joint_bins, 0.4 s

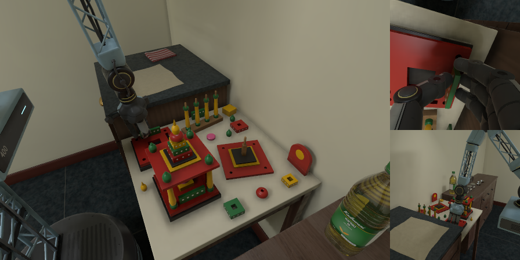R joints 1 37 14 136 1 2 -97, 507 133 827, 8 16 -98, -26 95 14, 9, tips 0 -16 176, 30 7 176, 0 16 179, -30 11 178. Torso joints 533. Base. Camera 504 -579 1364, 24 74 -63, 93 -36 -7

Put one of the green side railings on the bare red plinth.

129 120 130 129 128 135 129 31 128 122 128 128 134 129 128 133 128 128 134 128 128 128 128 128
